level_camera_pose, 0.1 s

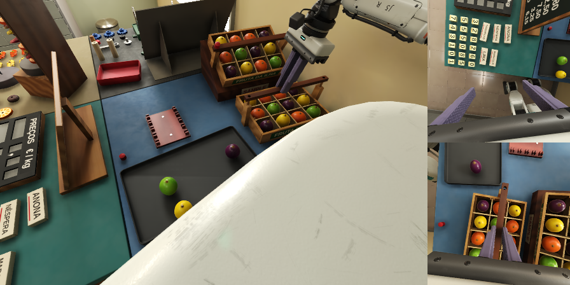R 219 384 525, -19 98 0, -35 -7 94, 17. L -381 234 -23, 0 100 0, 74 0 67, 128. Base. Head -42 52. Camera 514, 0 79 62, 100 0 0
R555596381481598500465493594017 L405559244500600500574500567128 B500500500 E500500

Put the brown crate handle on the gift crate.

R555597381481598500465493594000 E501500
